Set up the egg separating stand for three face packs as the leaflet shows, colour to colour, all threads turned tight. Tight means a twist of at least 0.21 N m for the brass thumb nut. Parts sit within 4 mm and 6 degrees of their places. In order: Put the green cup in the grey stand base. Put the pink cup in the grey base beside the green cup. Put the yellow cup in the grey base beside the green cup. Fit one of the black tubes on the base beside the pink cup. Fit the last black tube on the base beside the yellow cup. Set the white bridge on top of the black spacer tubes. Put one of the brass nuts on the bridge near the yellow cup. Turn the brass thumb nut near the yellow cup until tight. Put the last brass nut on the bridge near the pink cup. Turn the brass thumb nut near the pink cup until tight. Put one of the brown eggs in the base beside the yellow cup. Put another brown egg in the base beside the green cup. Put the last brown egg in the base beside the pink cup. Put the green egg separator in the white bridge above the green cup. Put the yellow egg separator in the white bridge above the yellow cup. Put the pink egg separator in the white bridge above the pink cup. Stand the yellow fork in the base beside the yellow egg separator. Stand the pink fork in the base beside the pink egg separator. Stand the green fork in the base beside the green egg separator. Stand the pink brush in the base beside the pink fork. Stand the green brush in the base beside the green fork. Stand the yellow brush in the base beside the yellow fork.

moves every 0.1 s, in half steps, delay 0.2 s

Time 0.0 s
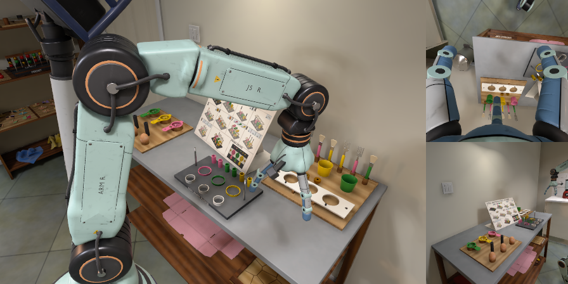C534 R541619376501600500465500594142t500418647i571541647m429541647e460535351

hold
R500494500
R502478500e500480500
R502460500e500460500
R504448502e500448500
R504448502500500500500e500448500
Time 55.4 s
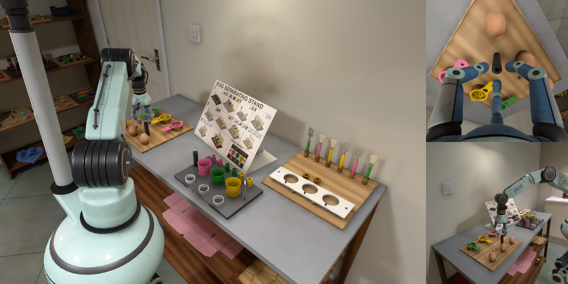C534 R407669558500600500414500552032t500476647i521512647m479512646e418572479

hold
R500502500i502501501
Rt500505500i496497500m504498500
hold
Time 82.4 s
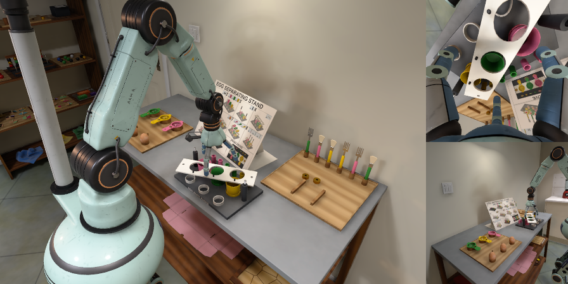C534 R497664467505600499540499592142t500421646i569540646m431540647e460531430

R502500500
hold
hold
R500510500500498500500
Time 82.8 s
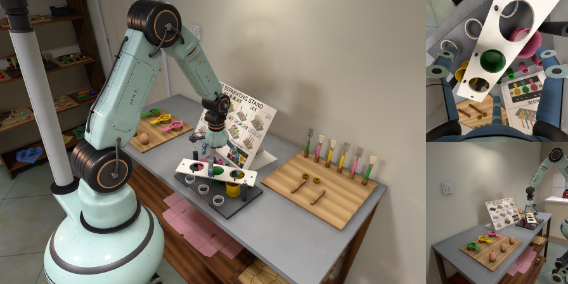C534 R498665467500600500530500595142t500421646i569540646m431540647e462532431

R500520498t500502500i499499500m501500500
R500534498t500505501i494496502m505497502
R500542500500500498500t500502500i498499500m502499500
R500538500t500504501i494497502m505497502
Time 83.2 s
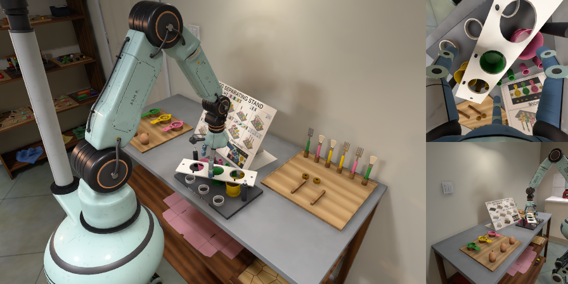C534 R498667467500600500529500596142t500421646i569540646m431540647e463533432

R500526500t500498500i501501499m498501499
R500512500t500499500m499501499
R500504500
hold
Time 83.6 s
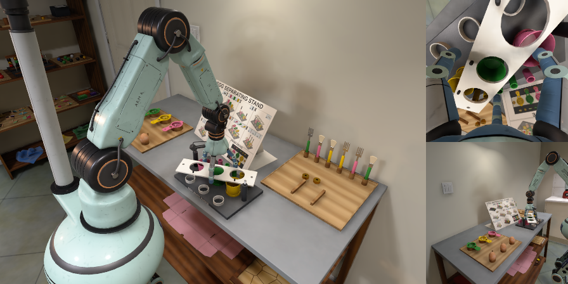C534 R498675467501600500529500596133t500425647i564537648m435537648e467537435

Rt500505500i496498500m503498500
hold
Ri496497500m504498500
Rt500502500i496498500m503498500
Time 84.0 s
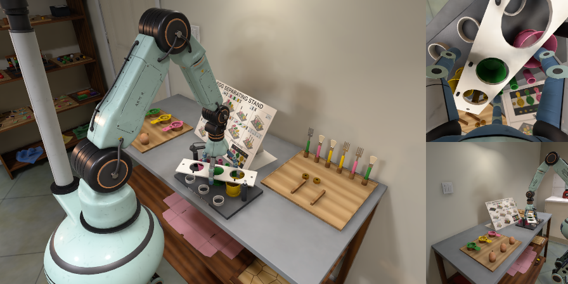C534 R498675467501600500529500596133t500426647i564537647m435538647e467538436

Ri496498500m503498500
Rt500502500i496497500m503498500
Rt500503500i496497500m503498500
Ri496497500m503498499
Rt500503499i496497500m503498499
Rt500503500i496497500m503498500
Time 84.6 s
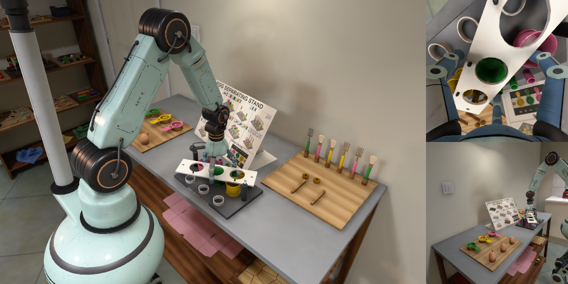C534 R498675467501600500529500596120t500431647i558534647m441534647e467538436

Rt500503500i495497500m505497500
Rt500499500i499500500m505497500
hold
Rm505497500
Rm505497500
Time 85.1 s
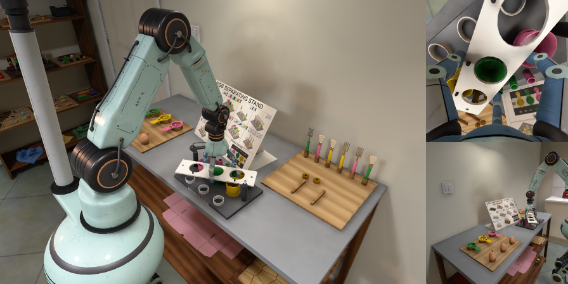C534 R498675467501600500529500596111t500433647i553531646m446532646e467538436

Rm505497500
Rm505496500
Rm505496500
Rm505496500
Rm505496500
hold
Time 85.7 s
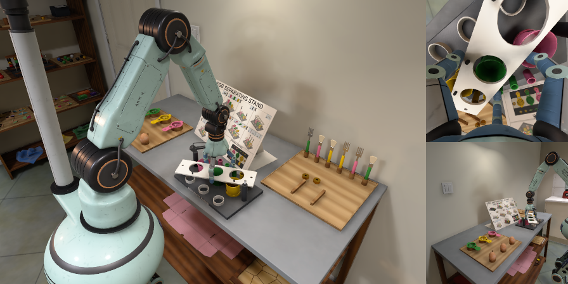C534 R498675467501600500529500596108t500431646i554531646m452529646e467538436

Rm504496500
Rm504496500
Rm504496500
Rm504496500
Rt500509500i496498500m503497500
Rt500514501i490494501m509494500
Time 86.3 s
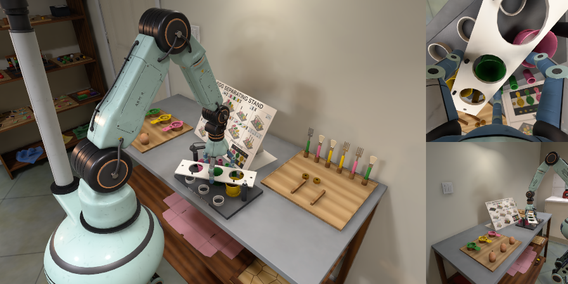C534 R498675467501600500529500596107t500430646i554531646m455527646e467538436

Rt500518501i485491501m514491499
Rt500517501i486490500m515488498
Rm513488498
Rm509489498
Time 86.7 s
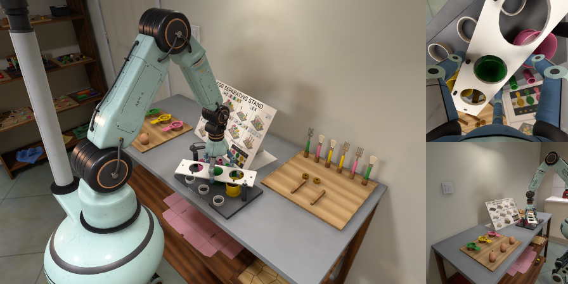C534 R498675467501600500529500596099t500434646i548530647m458528646e467538436

Ri494493500
hold
R500496500
R500490500i493493500
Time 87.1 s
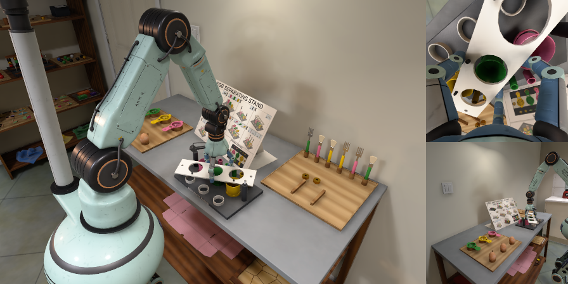C534 R498675467501600500529500596093t500434646i543528647m463527646e467538436

R500484500
R500480500
R500480500
R500482500
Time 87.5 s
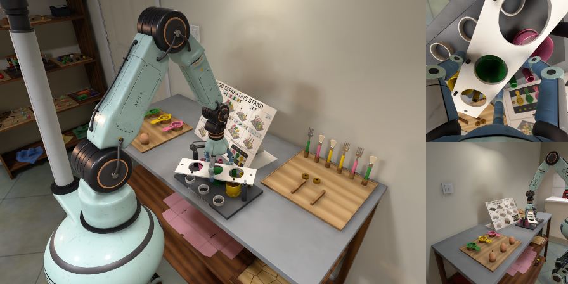C534 R498673467501600500529500596092t500434646i543529647m463527646e466537435

R502486500
hold
hold
hold
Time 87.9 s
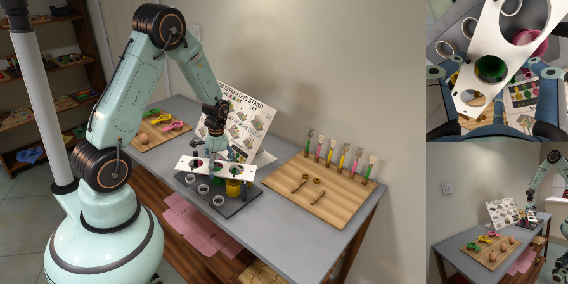C534 R498670467501600500529500596092t500434646i542529647m464527646e464535433

R500490502496500504500
R500478502495500506500
R502468502491502509500
R502464502491504509500
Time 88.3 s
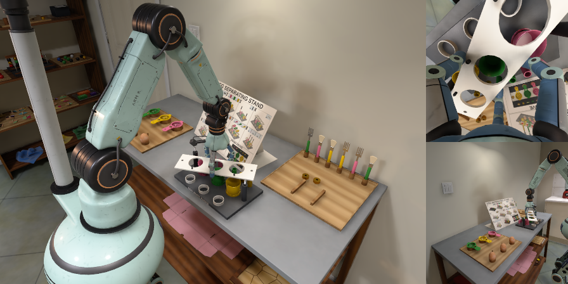C534 R498668467499600498529502596092t500434646i542529647m464527646e464534433

R504474502493510507500
R504488500496516504500
R506496498498524502500
R508496497500532500500
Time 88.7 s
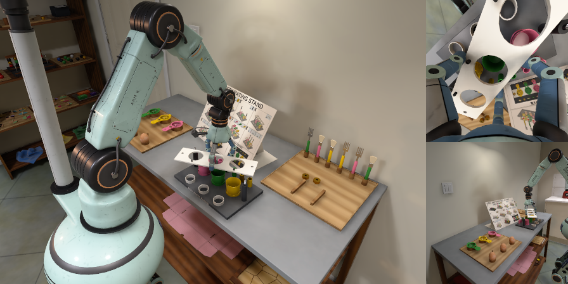C534 R499662467493600493534509594092t500435646i542529647m464527646e463533432

R508498497500536500500
R508498497500538500500
R508498497500536500500
R508498497500530500500
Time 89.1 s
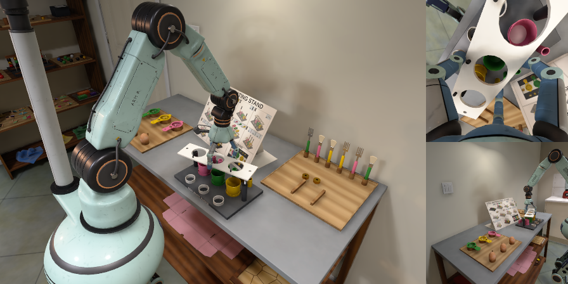C534 R500662466491599495555509583091t500435646i542529647m464527646e464534431

R506498498500522500500
R502500500500514500500
R500500500500506500500
R500500500
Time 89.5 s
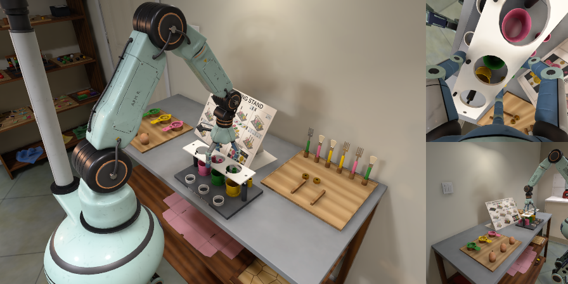C534 R501661466490599497571509570091t500435646i542529647m464527646e465534430

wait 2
R502504500
R502508500
R502512500500502500500
R500514500
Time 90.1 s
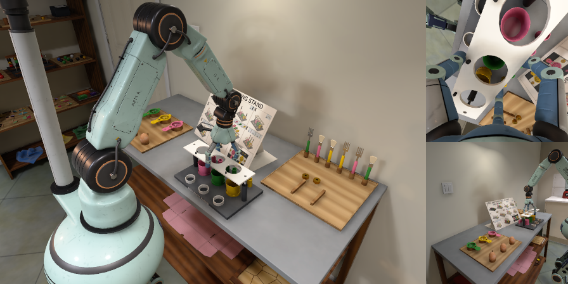C534 R502662466490599497572509569091t500435646i542529647m464527646e465534430

R500514500
R500510500
R500506500
hold
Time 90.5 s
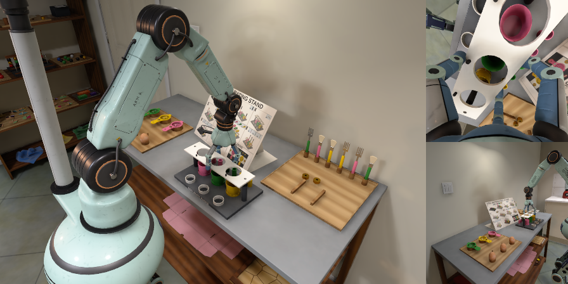C534 R502665466490599497573509568091t500435646i542529647m464527646e467535431

hold
hold
R500510500
R500520500498500500500
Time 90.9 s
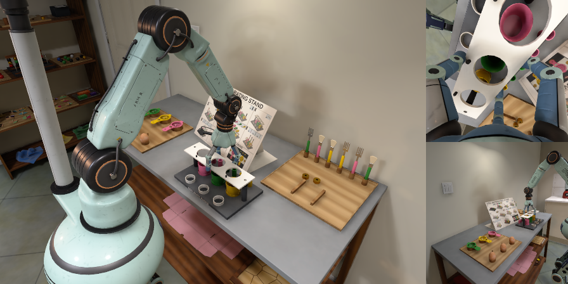C534 R502666466490599497573509568090t500435646i541529647m464527646e467536432

R500522500
R500516500
R500510500
hold
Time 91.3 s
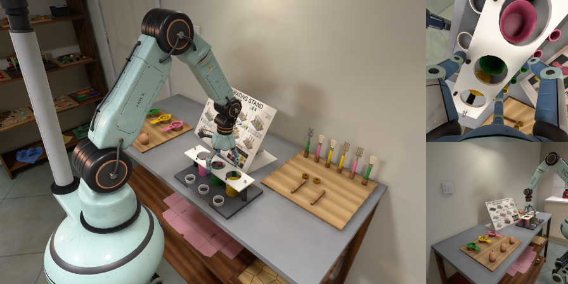C534 R502669466490599496572510568090t500435646i541528647m464527646e469538433

hold
Rt500515501i496494499m507492499
Rt500509502i502497501m499497502
Rt500498502i515505501m483506503
Rt500491501i523509500m473512501
Rt500489499i523509498m472512498
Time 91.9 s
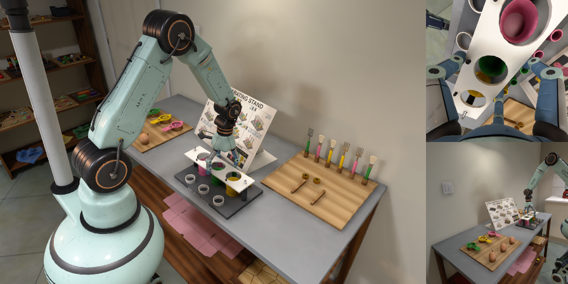C534 R502670466490599496573510568092t500434647i542529648m464528647e469538434

R500500500t500490499i514506498m482507498
Rt500495499i505502499m492501499
Rt500499500
Rt500501500
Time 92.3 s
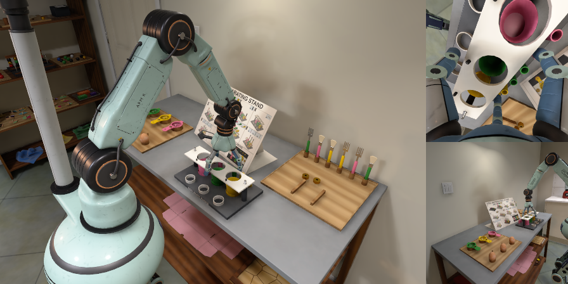C534 R502670466490599496573510568137t500423647i566538647m435539647e469538434

Rt500502500
hold
hold
R500488500
R500474498t500505500i495497500m505497500
